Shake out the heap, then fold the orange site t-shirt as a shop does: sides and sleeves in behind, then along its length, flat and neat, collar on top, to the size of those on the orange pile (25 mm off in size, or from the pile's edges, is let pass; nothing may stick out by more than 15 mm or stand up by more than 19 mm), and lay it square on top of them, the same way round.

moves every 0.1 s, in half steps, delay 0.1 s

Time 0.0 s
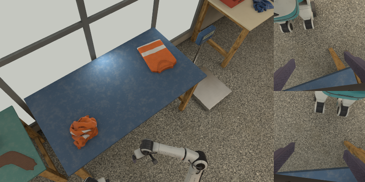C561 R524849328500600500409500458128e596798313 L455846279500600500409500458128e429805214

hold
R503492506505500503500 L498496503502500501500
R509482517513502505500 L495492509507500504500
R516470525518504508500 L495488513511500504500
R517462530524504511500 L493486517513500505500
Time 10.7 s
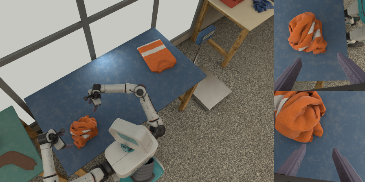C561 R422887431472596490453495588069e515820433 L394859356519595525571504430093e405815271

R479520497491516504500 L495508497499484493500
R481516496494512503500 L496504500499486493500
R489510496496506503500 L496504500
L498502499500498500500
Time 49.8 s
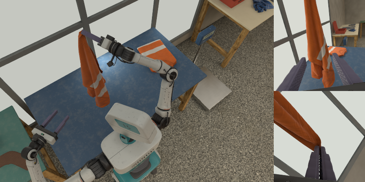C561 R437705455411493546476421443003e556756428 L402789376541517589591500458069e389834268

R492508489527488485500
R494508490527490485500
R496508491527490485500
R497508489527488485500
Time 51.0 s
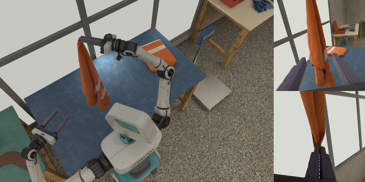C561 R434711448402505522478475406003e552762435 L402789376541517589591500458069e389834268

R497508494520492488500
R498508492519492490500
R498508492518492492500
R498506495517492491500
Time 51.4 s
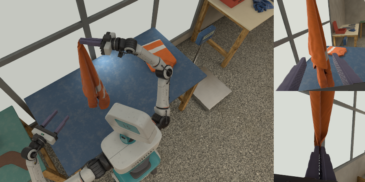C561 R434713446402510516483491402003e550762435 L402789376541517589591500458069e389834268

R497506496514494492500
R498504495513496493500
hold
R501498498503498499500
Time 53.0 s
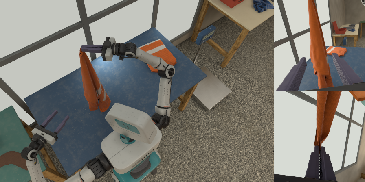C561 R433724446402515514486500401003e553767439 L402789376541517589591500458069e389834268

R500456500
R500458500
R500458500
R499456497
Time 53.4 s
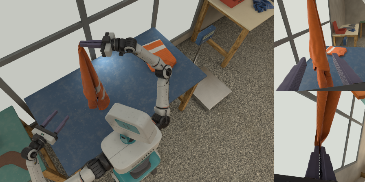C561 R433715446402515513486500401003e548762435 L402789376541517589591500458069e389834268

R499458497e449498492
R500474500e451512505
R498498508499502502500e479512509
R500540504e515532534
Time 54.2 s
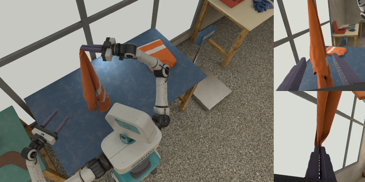C561 R433730446402513515485500401003e550776446 L402789376541517589591500458069e389834268

R500476496
R499410497
R499388497
R499432497
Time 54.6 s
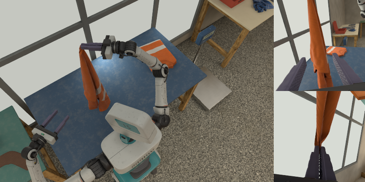C561 R433717446402515513486500401003e543768440 L402789376541517589591500458069e389834268

hold
R503498504
hold
hold
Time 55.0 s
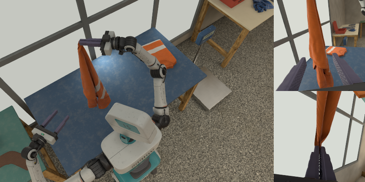C561 R434714446402514514486500401003e542766439 L402789376541517589591500458069e389834268

hold
hold
hold
hold
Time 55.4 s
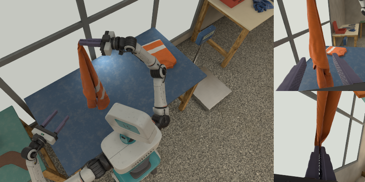C561 R433714446402514514486500401003e542766439 L402789376541517589591500458069e389834268

hold
hold
hold
hold
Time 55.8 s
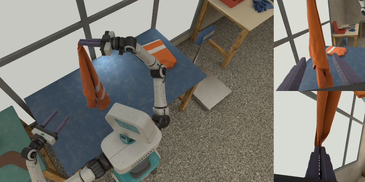C561 R433714446402514514486500401003e542766439 L402789376541517589591500458069e389834268

hold
hold
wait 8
R513500510500500500500 L500506500
R526500519497500501500 L498510499497500501500
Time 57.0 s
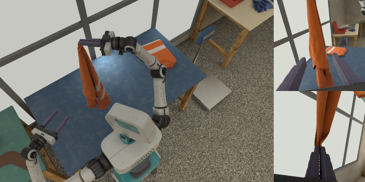C561 R434714446402514514485500401003e543767439 L402790376541517589591500458069e389835268

R534500526496500500500 L498512499
R537502528496502500500 L497514498
R536502525496502500500 L495514497
R538502526496502500500 L495514497499500502500
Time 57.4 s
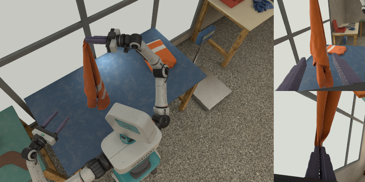C561 R442714452402514515485496401003e547769441 L401793376541518589591500458069e389837269

R539504529496502500500 L497516498497500501500
R541506530495502502500 L497518498497500501500
R541508530493502501500 L497518498
R542508528494502499500 L495518497497500501500
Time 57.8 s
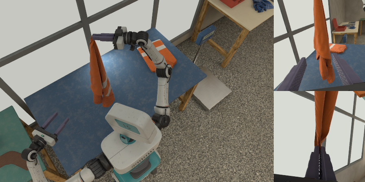C561 R451716458402515516483492402003e553772443 L400796375541520589591500458069e390840269

R543508526494502499500 L494520499
R540510527493502501500 L494520499497500501500
R538512526493502501500 L495520497
R536514525493502501500 L495520497497500501500
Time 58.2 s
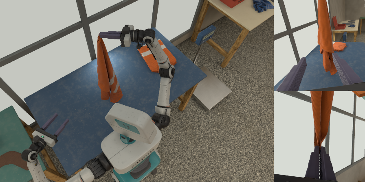C561 R460718464403516516481487403003e558775444 L399801375541522589591500458069e391843269

R536514522493502501500 L495522497
R532516520493502501500 L493524496496500503500
R529516518493504501500 L493524496
R525518516493504501500e527512501 L495522497
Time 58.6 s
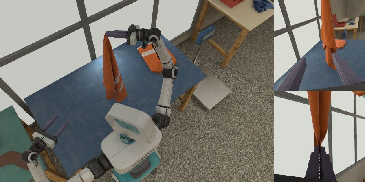C561 R467722469403516518480481404003e563778446 L398806374541524588591500458069e392846269

R520520513491502500500 L495524497497500501500
R516522509491502500500 L492524498
R509526505494502499500 L492524498496500503500
R505528503496502500500 L493526496
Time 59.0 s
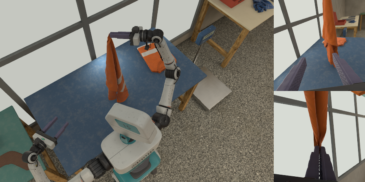C561 R471727471403518518478476406003e568782446 L396811374541526588591500458069e394849270

R503538499 L493524496497500501500
R504550497 L493524496497500501500
R504562497 L493526496497500501500
R504568497 L493526496497500501500
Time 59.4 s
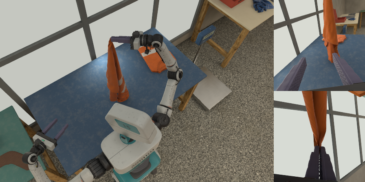C561 R471737471403518519477475406003e575790448 L395817373541527587591500458069e395852269

R503572495 L492526498496500503500
R504572493 L492526498
R504566493 L493526496497500501500
R504558493 L493526496497500501500
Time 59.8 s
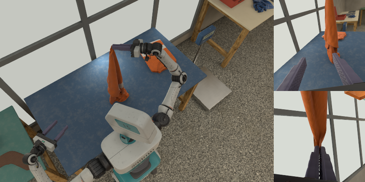C561 R472753470403517519477475406003e584800447 L393822372540530587591500458069e397854269

R500550491498498499500 L493526496496500503500
R497546489499498497500e524516490 L493526496496500503500
R492544489500498496500e518510492 L492526498497500501500
R489542487e512512495 L492526498497500501500
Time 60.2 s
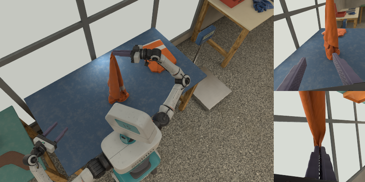C561 R472764468403519518478475406003e589804445 L391828371540532586591500458069e399856269

R482542483497498496500e509508496 L493526496497500501500
R479542479497498496500e505508498 L493526496497500501500
R474540476e499508502 L493526496496500503500
R471538474500500496500e495504504 L493526496
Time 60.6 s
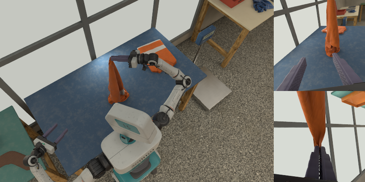C561 R467773463404521517478475406003e590806445 L390834371540534585591500458069e400858268

R467536472e487498507 L493524496497500501500
R464536471499498497500e487496507 L490524497497500501500
R461534471499498497500 L492524498497500501500
R459532470499498497500 L495524497497500501500
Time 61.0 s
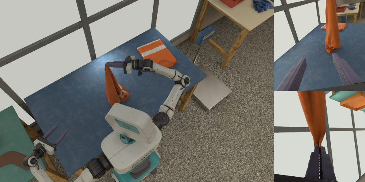C561 R459781457404524516478475406003e587805447 L388839370540536584590500457069e402860268

R457530467499498497500 L495522497497500501500
R455530466 L493522496497500501500
R455528466499500497500 L493522496497500501500
R453526465 L495522497497500501500
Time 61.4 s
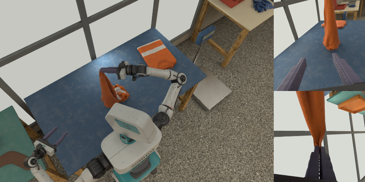C561 R449787450405526515478475406003e580804450 L387844369540538584590500457069e403861268

R452522464499498497500 L495522497496500503500
R451520465 L494520499
R452518466499500497500 L494518499497500501500
R452518466 L495518497
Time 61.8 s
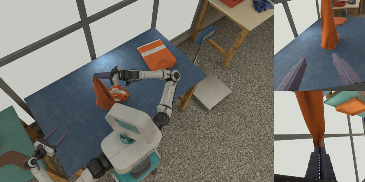C561 R438792442405528514478475406003e569802453 L386849369539540583590500457069e404861267

R453516465e450484507 L495518497
R454514467501498498500e447486505 L495518497499500502500
R456512468499498497500e447490505 L495516497497500501500
R456512468 L495516497497500501500
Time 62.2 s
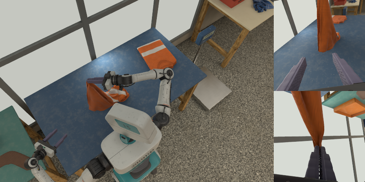C561 R428796435406530514479475405003e557800455 L384853368539541582590500457069e405862267

R458508469 L497514498
R461508471501500498500 L497512498
R465506473 L496512500499500502500
R467504477500498500500 L497512498
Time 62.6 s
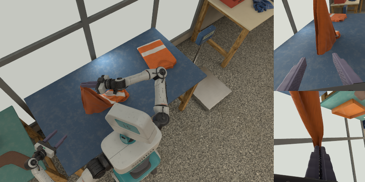C561 R419797429406531514478476405003e546798455 L383856368539542582590500457069e405863267

R480504487
L500502500498500499500
hold
hold
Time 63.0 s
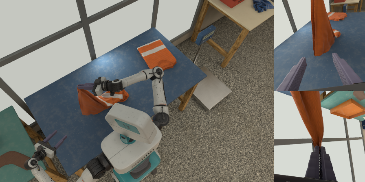C561 R417798427406531513479476405003e543798455 L383856368539543582590499457069e405863267

hold
hold
hold
hold
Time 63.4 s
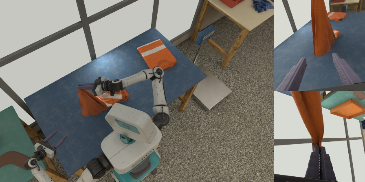C561 R417798427406531513479476405003e543798455 L383856368539543582590499457069e405863267

hold
hold
hold
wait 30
L501510510502502501500
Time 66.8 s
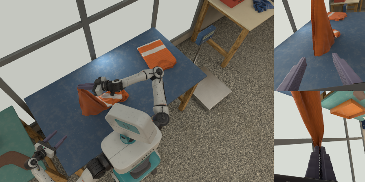C561 R417798427406531513479476405003e543798455 L383856368539543582590499457069e405863267

L503522523503504499503
L506530531501506498500
L508534534501508498500
L508536539504510497500
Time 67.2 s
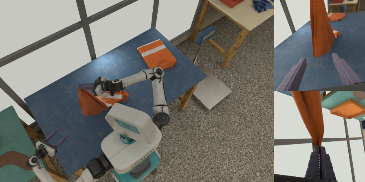C561 R417798427406531513479476405003e543798455 L384862373542542580589499454070e404864271

L509540542504510497500
L508542543503508499500
L509544546503508499500
L509546549504510497500
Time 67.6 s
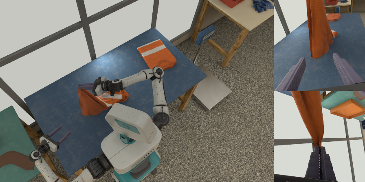C561 R417798427406531513479476405003e543798455 L386870382549539578585499447072e402868279

L511548550504512497504
L510550552503510499500
L508550551503510499500
L509550549504510497500
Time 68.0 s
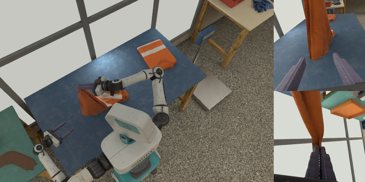C561 R417798427406531513479476405003e543798455 L389881394556536574580499440072e401871292

L509550549504510497506
L509548549503510499500
L510544547503510499500
L510544544503510499500
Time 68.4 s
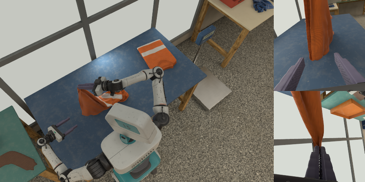C561 R417798427406531513479476405003e543798455 L391892404563532570574500433078e401873306

L506542542503508499500
L506538538501508498500
L505534535501508498500
L506530531502506501500
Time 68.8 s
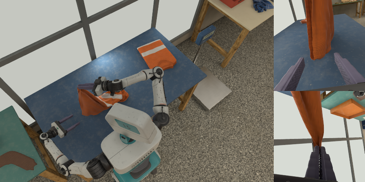C561 R417798427406531513479476405003e543798455 L393901413569530566569500428078e400870320

L504526525502504501500
L501516514500502500500
L500504504
hold
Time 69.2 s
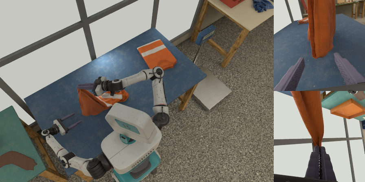C561 R417798427406531513479476405003e543798455 L394905418571529564567500426078e400867326

hold
hold
hold
hold
L510504510
